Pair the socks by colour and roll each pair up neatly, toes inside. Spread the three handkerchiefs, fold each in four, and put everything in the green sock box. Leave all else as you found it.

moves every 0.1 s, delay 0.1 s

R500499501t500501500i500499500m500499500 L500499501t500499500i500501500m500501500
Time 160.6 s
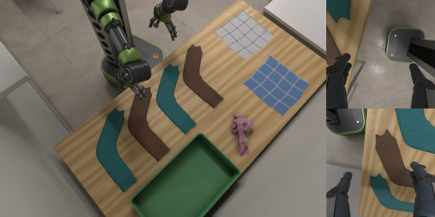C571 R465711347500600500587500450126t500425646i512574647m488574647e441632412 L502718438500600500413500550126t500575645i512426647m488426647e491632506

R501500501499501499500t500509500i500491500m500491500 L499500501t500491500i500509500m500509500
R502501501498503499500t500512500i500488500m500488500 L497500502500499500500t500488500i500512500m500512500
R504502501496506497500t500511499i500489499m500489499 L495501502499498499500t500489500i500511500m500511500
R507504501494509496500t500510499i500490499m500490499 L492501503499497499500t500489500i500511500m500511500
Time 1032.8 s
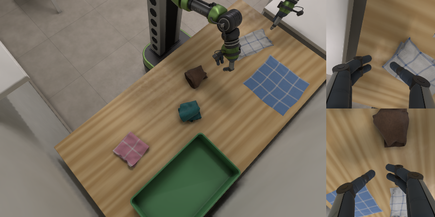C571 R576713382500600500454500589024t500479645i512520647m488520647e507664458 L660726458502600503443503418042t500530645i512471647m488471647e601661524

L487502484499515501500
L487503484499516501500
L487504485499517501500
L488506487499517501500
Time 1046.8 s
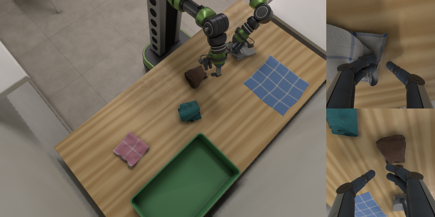C571 R560710373500600499459500591024t500479645i512520647m488520647e505664460 L600737421493600496412492453024t500521646i512480646m488480647e592659510

L491500496
L490499496
L490499496
L490499495
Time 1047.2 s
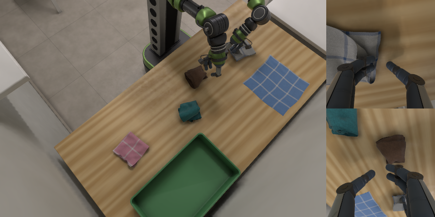C571 R560710373500600499459500591024t500479645i512520647m488520647e505664460 L597737420493600496412492453024t500521646i512480646m488480647e591659510

L491499495
L491499496
L490499496
L490499496
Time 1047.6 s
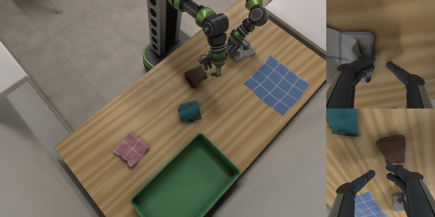C571 R560710373500600499459500591024t500479645i512520647m488520647e505664460 L594737418493600496412492453024t500521646i512480646m488480647e590658509

L491497496
L491493496
L492488497
L493483498
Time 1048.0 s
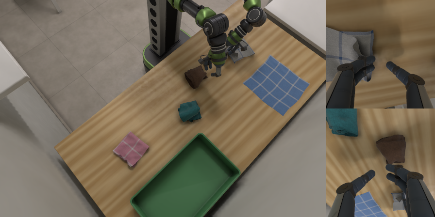C571 R560710373500600500459500591024t500479645i512520647m488520647e505664460 L590736416493600496412492453024t500521646i512480646m488480647e590658508

L495478499
L497476499
L498482500
hold
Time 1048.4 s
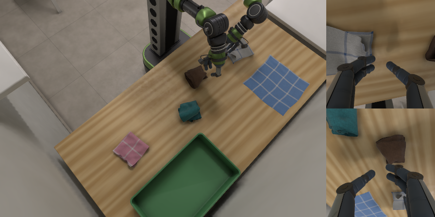C571 R560710373500600500459500591024t500479645i512520647m488520647e505664460 L589729415493600496412492453024t500521646i512480646m488480647e589659509

hold
hold
L504499502t500495500i500503501m500505500
L509499503i500504501m500506500
L515499505t500495500i500505500m500506500
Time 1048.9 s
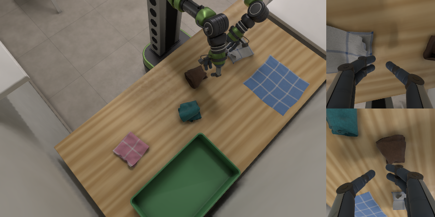C571 R560710373500600500459500591024t500479645i512520647m488520647e505664460 L589727416493600496412492453020t500519646i512481647m488482647e589659509

L520499505500500499500t500495500i500506500m500506500
L523499506t500495500i500506500m500505500
L525499506501500499500t500497499i500503499m500503499
L526500506t500491496i500508497m500508497
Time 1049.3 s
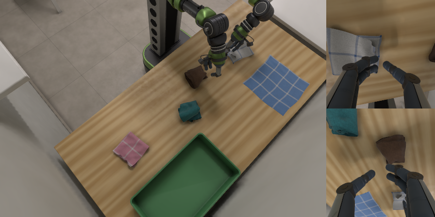C571 R560710373500600499459500591024t500479645i512520647m488520647e505664460 L597727417493600496412492453007t500513645i512488647m488489647e591659509

L526500505t500496499i500504499m500503499
L527502504t500493497i500506498m500506498
L528505503t500492496i500507497m500507497
L525509503t500504502i500497501m500497501
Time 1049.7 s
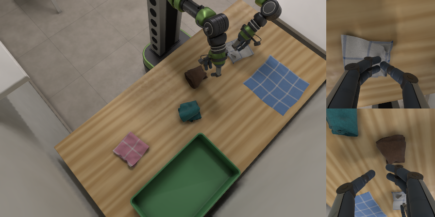C571 R560710373500600499459500591024t500479645i512520647m488520647e505664460 L605728418493600497412493453000t500506643i512494645m488494645e593658508

L519512502m500495502
L511516502
L504519502i500498501
L501518501
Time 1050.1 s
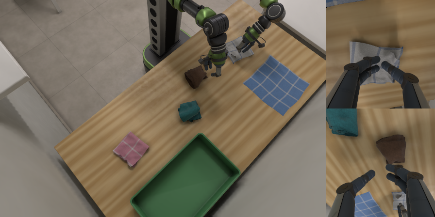C571 R560710373500600499459500591024t500479645i512520647m488520647e505664460 L612733419493600497412493453003t500511645i512490646m488491646e597656505

L500515501
L499510501
hold
hold
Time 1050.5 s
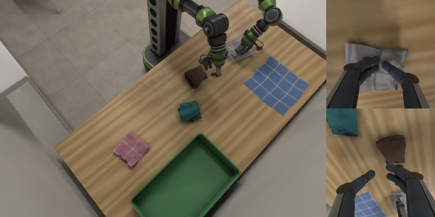C571 R560710373500600499459500591024t500479645i512520647m488520647e505664460 L612738419494600497412493453004t500511645i512490646m488490646e597656504

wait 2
L500499501
L500500501
hold
L500501501
L500502501
L499502501
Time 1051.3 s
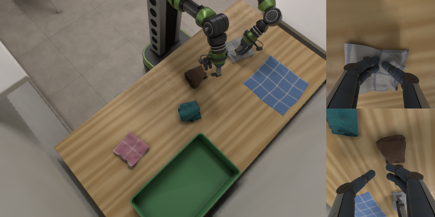C571 R560710373500600499459500591024t500479645i512520647m488520647e505664460 L612738419494600497412493453004t500511645i512490646m488490646e597656504

L499502501
hold
L500501501
hold
Li500500501
hold
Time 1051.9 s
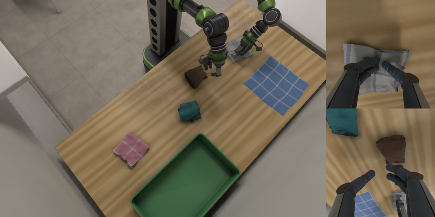C571 R560710373500600499459500591024t500479645i512520647m488520647e505664460 L612739419494600497412493453003t500511645i512491646m488490646e597655503

Li500499501
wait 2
L499501501500500499500t500507500i500491501m500493500
L497501500t500515500i500480500m500484500
L496501499501500498500t500522500i500470500m500476500
L496501499t500525500i500462499m500469500
L496501499501500498500i500464497m500470499
